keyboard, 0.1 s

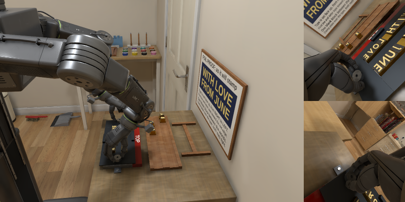R -119 518 565, -3 100 -1, -88 -3 -47, 19, tips 12 22 104, 20 54 105, 6 54 105, -8 36 47, -18 35 43. L -142 519 804, 4 100 0, -100 4 5, 31, tips 13 -17 105, 20 -61 105, 5 -61 105, -9 -34 56, -18 -33 50. Base. Camera 555, 0 47 88, 100 0 0

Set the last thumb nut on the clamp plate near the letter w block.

R> f1 w1 e3 x15 thumb 1 5 -4 index 0 -2 -1 middle 0 -3 -2 L> x7 thumb 1 -6 1 index 0 5 0 middle 0 5 0
